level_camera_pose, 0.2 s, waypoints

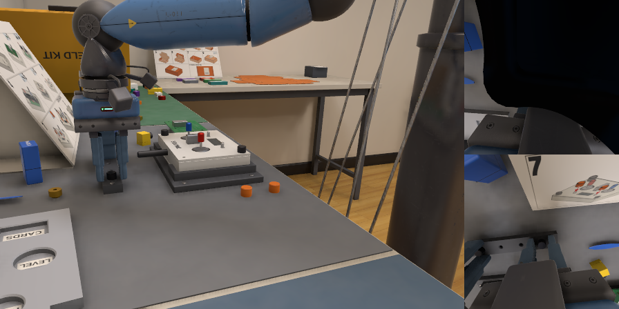R -236 209 674, 1 100 0, -42 0 91, 25. L -192 211 562, 0 100 0, 93 0 36, 25. Base. Camera 238, 1 30 95, 100 -3 0
R441552418501600500458500591025 L452553391500600500593500536025 B500500500

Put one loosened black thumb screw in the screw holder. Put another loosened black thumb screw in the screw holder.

L452553390500600500593500536030
